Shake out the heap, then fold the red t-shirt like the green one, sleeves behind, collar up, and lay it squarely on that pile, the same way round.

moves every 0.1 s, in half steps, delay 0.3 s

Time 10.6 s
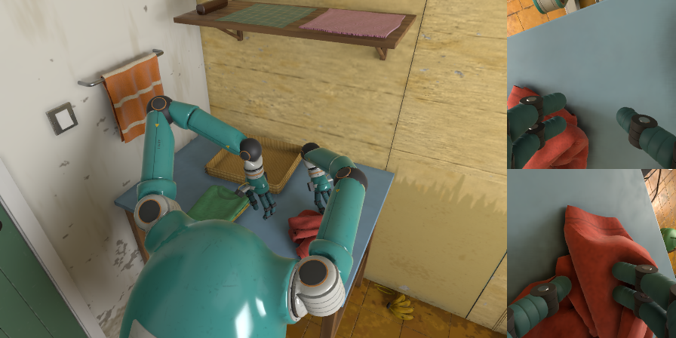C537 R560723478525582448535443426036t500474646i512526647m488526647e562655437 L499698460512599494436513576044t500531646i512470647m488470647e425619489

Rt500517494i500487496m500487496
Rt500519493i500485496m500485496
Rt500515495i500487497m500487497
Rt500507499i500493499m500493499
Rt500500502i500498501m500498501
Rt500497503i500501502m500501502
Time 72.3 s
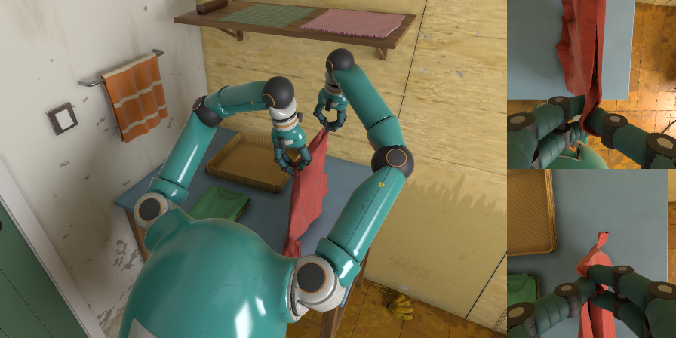C537 R554635490500596528587514453000t500495642i512506644m488506644e576618413 L522635435521597509585486449000t500504642i512493644m488494644e463612476

R499450498e487454495 L499452498e495454489
R499454498e489454494 L498456496e492454491
R497454499502500499500e486452493 L499456498e489454490
R497456499e487454490 L499460498502500499500e487456490
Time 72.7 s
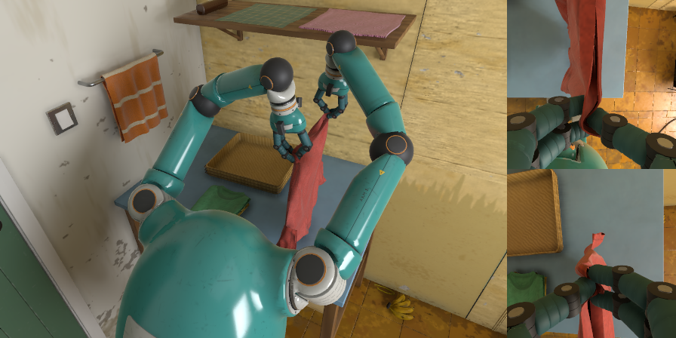C537 R553623489500596529587514453000t500495642i512506644m488506644e573608412 L522623434522597510585486449000t500504642i512493644m488494644e462603474

R499456498e483452490 L497458499e485454487
R500458500e478452490 L499458498e483454486
R500462500e474454490 L500460500e483456486
R502466504e467456490 L502464504e479460483
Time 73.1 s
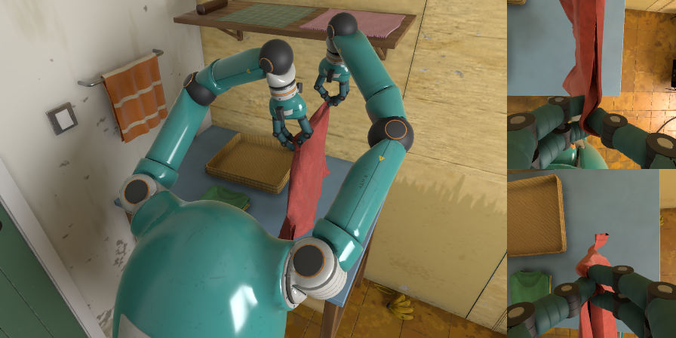C537 R553612488501595530587514453000t500495642i512506644m488506644e569597410 L521613434522597511585486449000t500504642i512493644m488494644e459592471

R503480507498500501500e461462491 L502474505498500501500e477466482
R504500509e467480499 L506492508496500502500e484482489
R507514510496500502500e485500505 L507504510496500502500
L504510509
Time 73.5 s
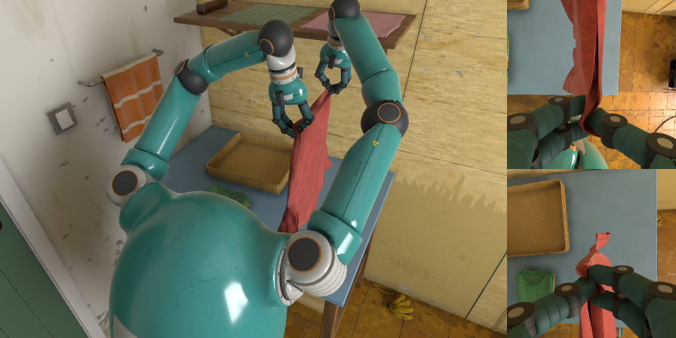C537 R553605489501596529587514453000t500495642i512506644m488506644e562587408 L521605434522597510585486449000t500504642i512493644m488494644e455583467

hold
L498488495
hold
hold
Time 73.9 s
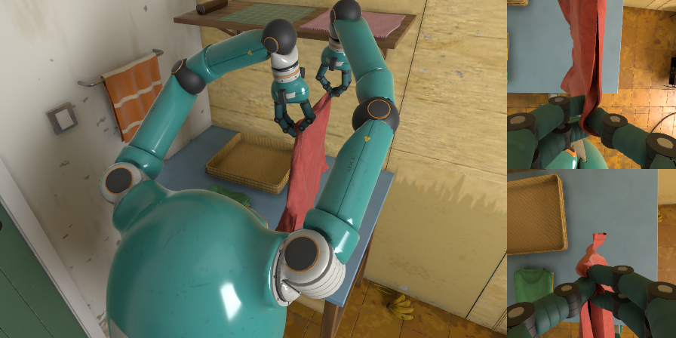C537 R554608491500596527587514453000t500495642i512506644m488506644e560588409 L523607436521598508585486450000t500504642i512493644m488494644e454584467

R501500502
R501500502
hold
L498498496500500500500
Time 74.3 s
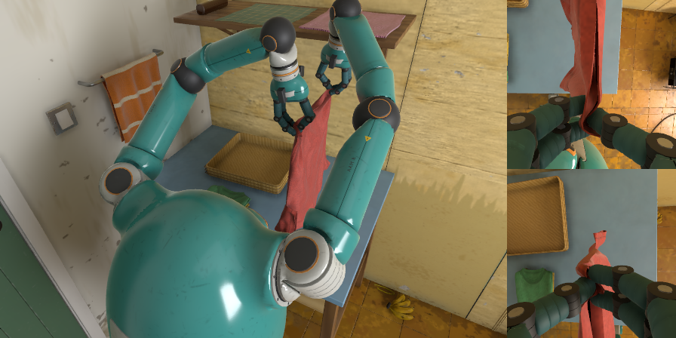C537 R554607490500596528587514453000t500495642i512506644m488506644e560588409 L522606435521597508585486449000t500504642i512493644m488494644e454584467

L499498498
hold
hold
hold
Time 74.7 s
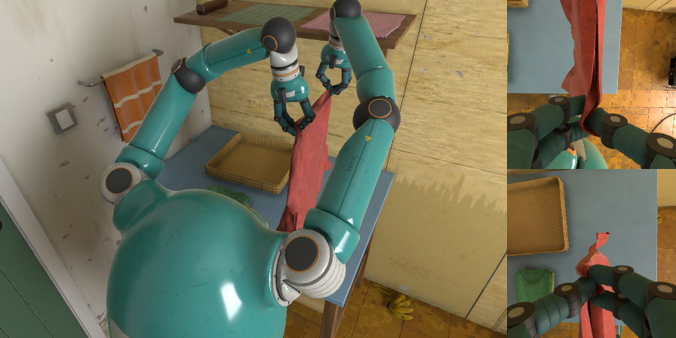C537 R554607490500596528587514453000t500495642i512506644m488506644e560588409 L522606435521597508585486449000t500504642i512493644m488494644e454583467

hold
hold
hold
hold
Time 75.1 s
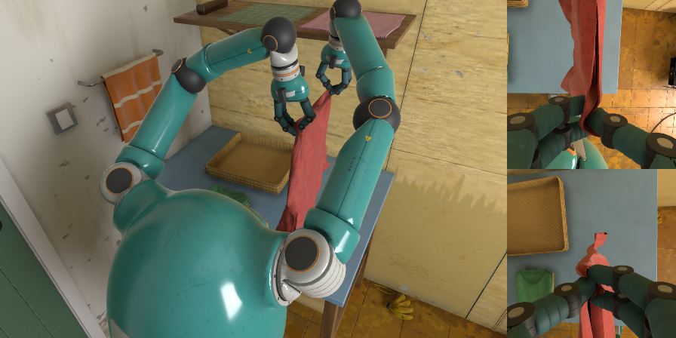C537 R554607490500596528587514453000t500495642i512506644m488506644e560588409 L522606435521597508585486449000t500504642i512493644m488494644e454584467

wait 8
L498500496e495494498
L495500493e489488496
L495498493e489484494
L497498493e489484494
hold
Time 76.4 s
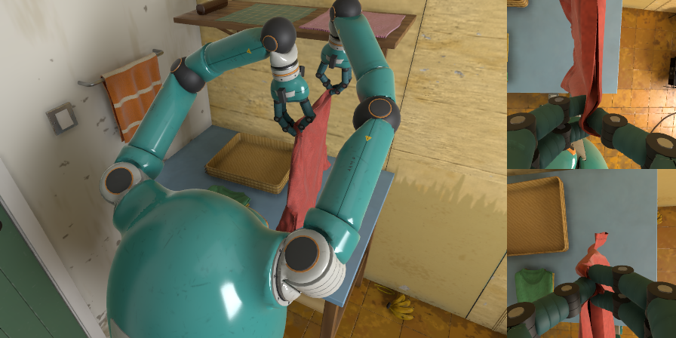C537 R554607490500596528587514453000t500495642i512506644m488506644e560587409 L522606435521597508585486449000t500504642i512493644m488494644e453582466

hold
hold
hold
R531538482 L531540480e515498489
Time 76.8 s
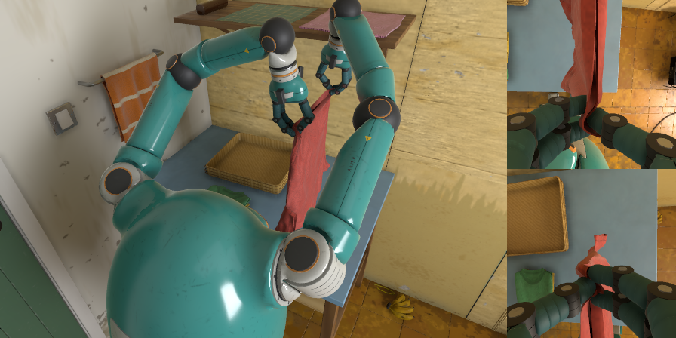C537 R554607490500596528587514453000t500495642i512506644m488506644e560587409 L521606434521597508585486449000t500504642i512493644m488494644e452580466

R563578464 L562580462e541508480
R580594454 L575592456
R554560468 L552560469
R513520490 L513518490
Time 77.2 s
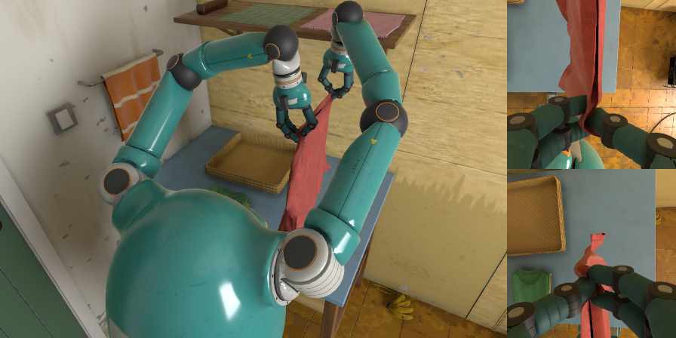C537 R560615487500596528587513453000t500495642i512506644m488506644e570592404 L527614430521597508585486450000t500504642i512493644m488494644e456581464

R466464517 L468464516
R434422538 L434422540
R422406545 L424406546
R447438530 L448436531
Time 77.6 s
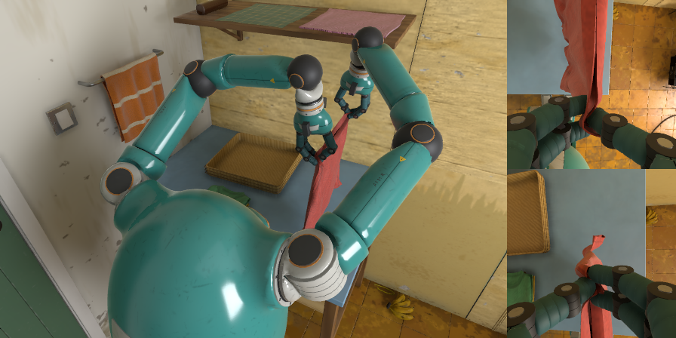C537 R565620484500596528587514453000t500495642i512506644m488506644e576595400 L532619427521597509585486450000t500504642i512493644m488494644e460582462

R486484508 L486482508
R538538483 L533538481
R571580462 L569580459
R578594455 L578594453
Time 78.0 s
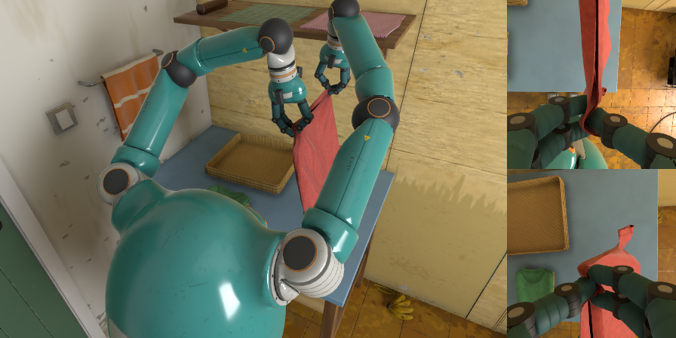C537 R553607490500596527587513453000t500495642i512506644m488506644e560588409 L521606434521597508585486449000t500504642i512493644m488494644e450578465

R547558468 L548558470
R508508492 L506510493
R459454522 L459456522
R429418542 L430416544
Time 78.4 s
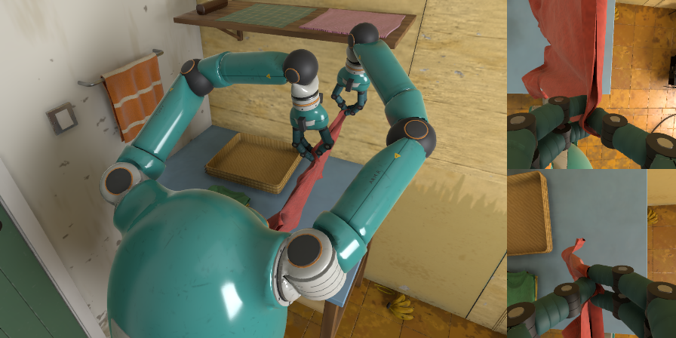C537 R568623482500596528587514453000t500495642i512506644m488506644e578597399 L535622426520598509585487449000t500504642i512493644m488494644e462584462

R425410544 L426408546
R457446526 L457446526
R496494502 L496494502
R544548476 L542548475
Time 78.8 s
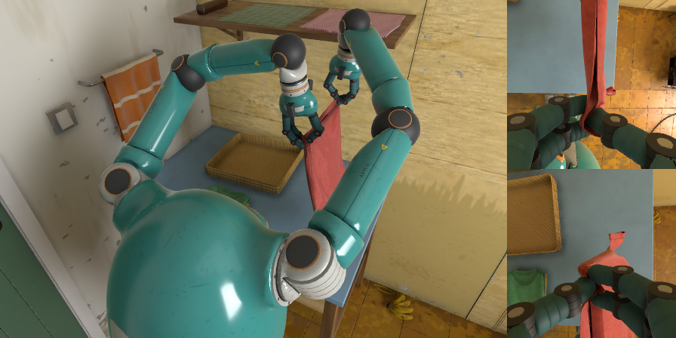C537 R555609489500596528587514453000t500495642i512506644m488506644e563589407 L523608433521597508585486450000t500504642i512493644m488494644e452579465

R574586459 L573586457
R575590456 L573588457
R539548474 L539548474
R497498499 L497500499
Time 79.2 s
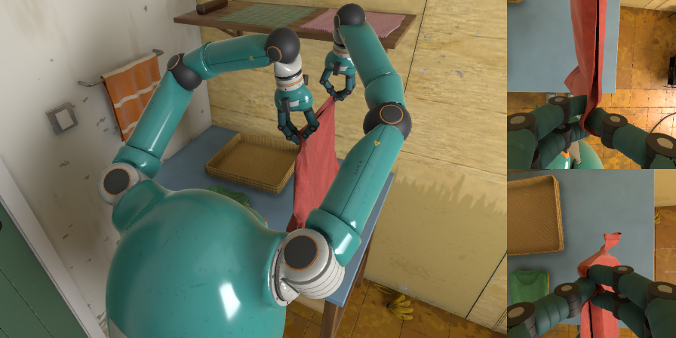C537 R562617486500596528587513453000t500495642i512506644m488506644e572594403 L529616429521598508585486450000t500504642i512493644m488494644e458582464

R453446527 L455446526
R426412546 L428412545e431462517
R429414542 L431414541
R461456520 L461454521
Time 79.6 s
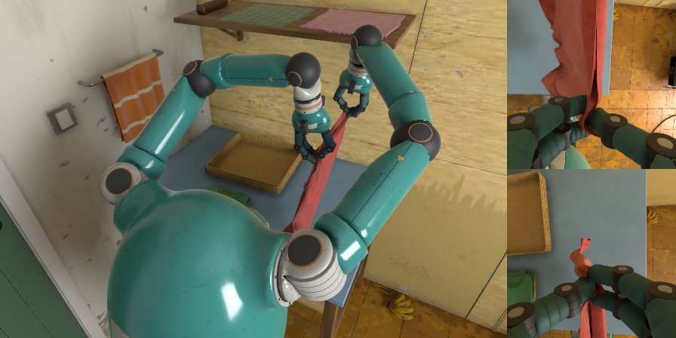C537 R563618485500596528587514453000t500495642i512506644m488506644e574595402 L531617428521597509585486450000t500504642i512493644m488494644e459582463

R507504495 L505504496
R553558472 L551558471
R580592458 L577592455
R567582460 L567582460
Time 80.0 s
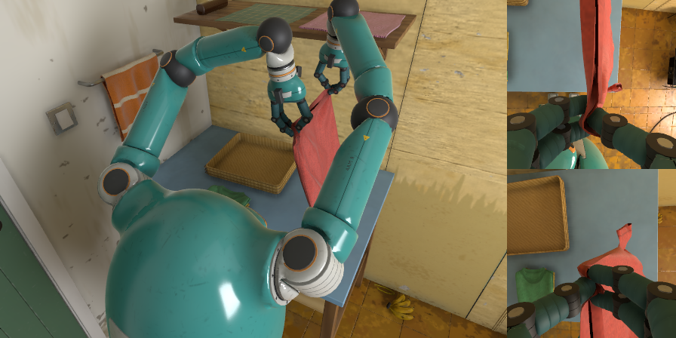C537 R554608489500596527587513453000t500495642i512506644m488506644e561588408 L521607433521597508585486449000t500504642i512493644m488494644e451578465

R532538477 L532540479
R486486504 L487488506
R446440532 L446438530
R422408547 L424406546
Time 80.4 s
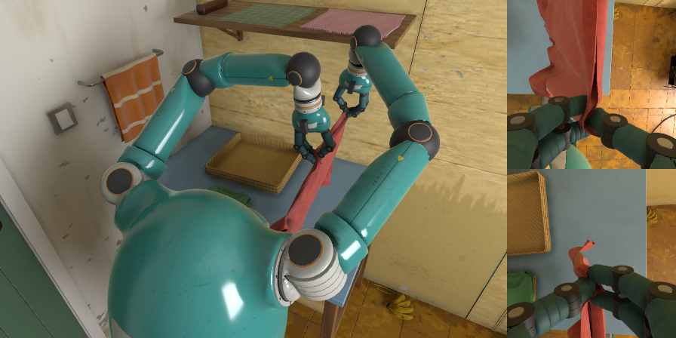C537 R568623482500596528587514453000t500495642i512506644m488506644e579598398 L535622426520598509585487449000t500504642i512493644m488494644e462584462

R435422537 L436420539
R470464515 L470464517
R499494503 L498494501
hold
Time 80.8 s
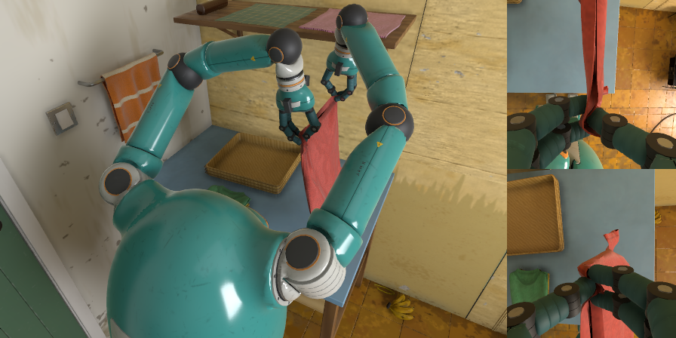C537 R554608490500596527587514453000t500495642i512506644m488506644e561588408 L522607434521597508585486449000t500504642i512493644m488494644e451578465

hold
hold
hold
hold
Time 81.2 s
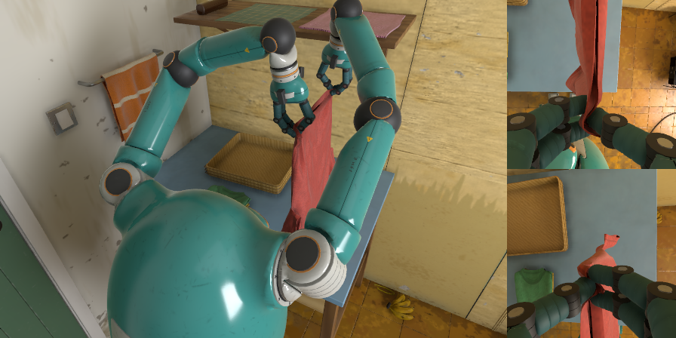C537 R554607490500596528587514453000t500495642i512506644m488506644e560588409 L522606434521597508585486449000t500504642i512493644m488494644e450578465

hold
R503500501 L503500501
R501500502
L500500500
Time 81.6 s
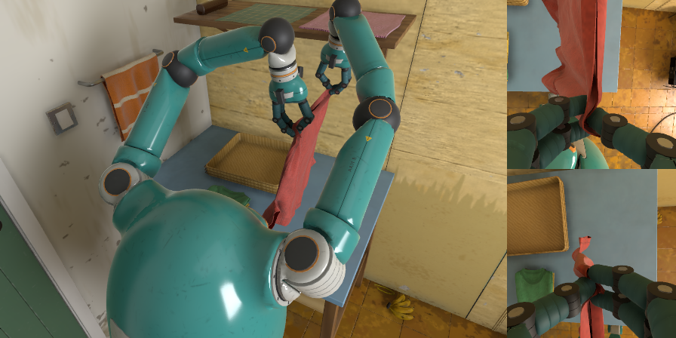C537 R554607490500596528587514453000t500495642i512506644m488506644e560588409 L521606434521597508585486449000t500504642i512493644m488494644e450578465

hold
hold
hold
hold
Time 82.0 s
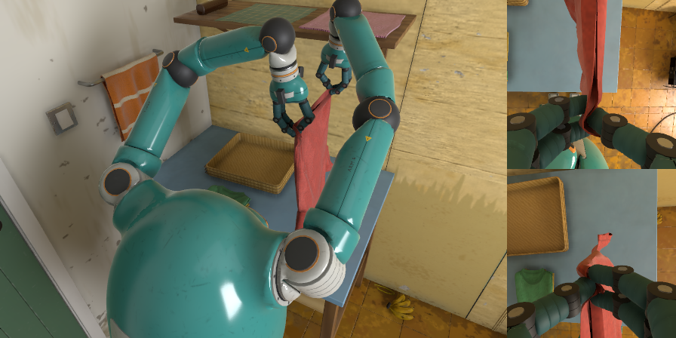C537 R554607490500596528587514453000t500495642i512506644m488506644e560588409 L522606434521597508585486449000t500504642i512493644m488494644e450578465

hold
hold
hold
hold
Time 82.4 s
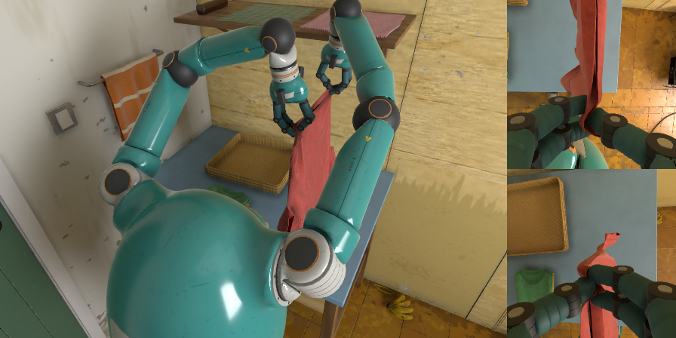C537 R554607490500596528587514453000t500495642i512506644m488506644e560588409 L522606434521597508585486449000t500504642i512493644m488494644e450578465

hold
hold
hold
hold
